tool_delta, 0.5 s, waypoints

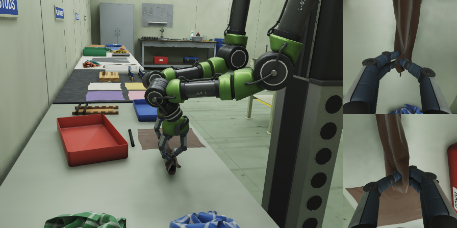R -7 434 1107, -8 99 -10, -99 -9 -12, 0, tips 0 -4 142, 12 7 145, -12 7 145. L 15 434 947, -10 99 8, 99 9 12, 0, tips 0 3 142, 12 -8 145, -12 -9 145. Base. Camera 1316, 1 29 96, 100 -4 0

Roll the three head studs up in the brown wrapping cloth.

R511496501500500499500t500513494i500487494m500487494 L491501498500500499500t500486493i500513494m500513494 B500500500
